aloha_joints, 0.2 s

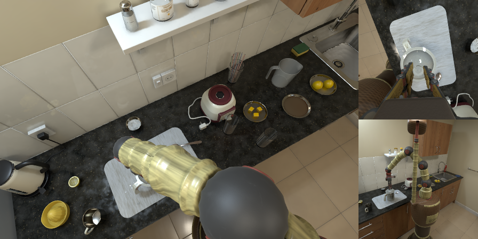R joints -43 16 26 97 1 42 -49, 427 378 217, -2 -1 -100, 100 3 -2, 29. Torso joints 404. Base. Camera 226 237 1062, 42 -5 -90, -23 -97 -5
[-0.755, 0.277, 0.454, 1.685, 0.012, 0.740, -0.852, 0.22, 0.404, 0.000, 0.000, 0.000]

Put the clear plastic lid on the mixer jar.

[-0.757, 0.269, 0.461, 1.695, 0.005, 0.717, -0.845, 0.00, 0.404, 0.000, 0.000, 0.000]
